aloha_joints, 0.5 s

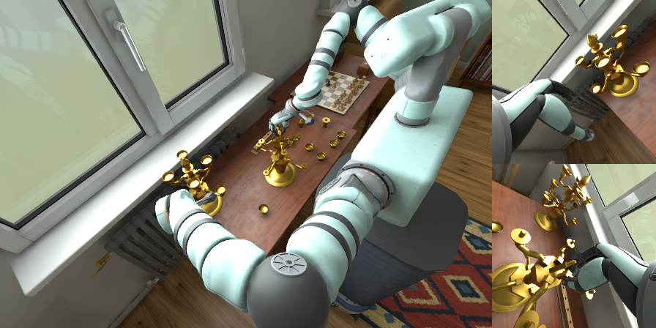R joints 118 45 -108 127 -145 59 -109, 419 -3 248, 7 -8 -99, 78 63 0, 7, tips 13 27 105, 19 46 105, 8 45 105. L joints 33 129 -45 118 119 -31 21, 414 475 314, 0 -1 -100, -100 0 0, 70, tips 12 2 105, 20 -80 105, 5 -80 105. Torso joints 259. Base. Camera 37 536 909, 46 -41 -79, -76 -64 -11
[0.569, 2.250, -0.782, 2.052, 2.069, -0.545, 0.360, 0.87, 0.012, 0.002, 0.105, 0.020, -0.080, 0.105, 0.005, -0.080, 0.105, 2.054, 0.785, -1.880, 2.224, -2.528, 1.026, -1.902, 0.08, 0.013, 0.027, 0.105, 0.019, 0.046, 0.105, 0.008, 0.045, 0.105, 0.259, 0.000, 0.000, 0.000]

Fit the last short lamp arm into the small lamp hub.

[0.569, 2.249, -0.781, 2.051, 2.069, -0.546, 0.361, 0.88, 0.013, 0.003, 0.105, 0.020, -0.081, 0.105, 0.005, -0.081, 0.105, 2.021, 0.753, -1.896, 2.216, -2.595, 1.053, -1.870, 0.00, 0.015, 0.048, 0.097, 0.018, 0.037, 0.101, 0.004, 0.034, 0.099, 0.259, 0.000, 0.000, 0.000]
